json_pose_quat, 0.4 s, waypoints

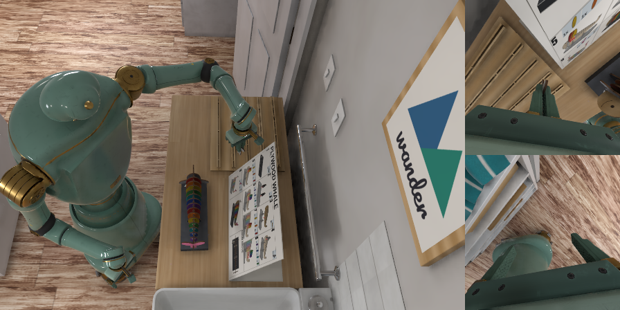R 320 -221 610, 0 0 -100, 0 -100 0, 110. L 497 350 939, 2 1 -100, -43 -90 -1, 4. Base. Camera 842 -410 2200, -24 48 -85, 85 52 5
{"right": {"position": [0.320, -0.221, 0.610], "rotation": [0.001, 1.000, 0.000, 0.000], "gripper": 0.110}, "left": {"position": [0.497, 0.350, 0.939], "rotation": [0.005, -0.975, 0.221, -0.007], "gripper": 0.004}, "base": [0.000, 0.000, 0.000]}

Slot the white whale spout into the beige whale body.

{"left": {"position": [0.435, 0.256, 0.980], "rotation": [-0.004, -0.997, -0.071, 0.002], "gripper": 0.000}}
